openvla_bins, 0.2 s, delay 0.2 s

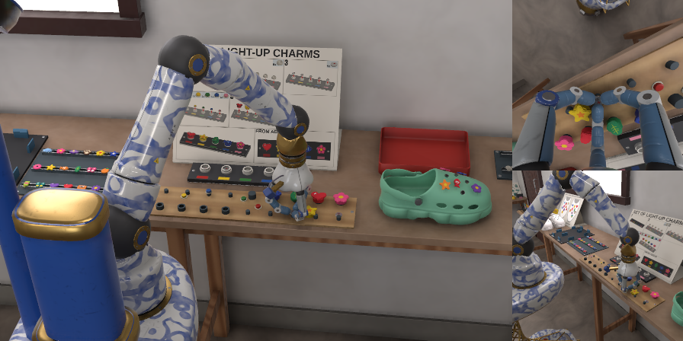R 86 100 1977, 3 81 58, -39 -52 76, 10, tips 0 -13 133, 12 7 133, -11 7 133. Base. Camera 1236, -4 -81 -58

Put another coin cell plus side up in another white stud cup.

127 120 123 128 128 128 0 128 128 128 128 128 128 128 128 128 128 128 128
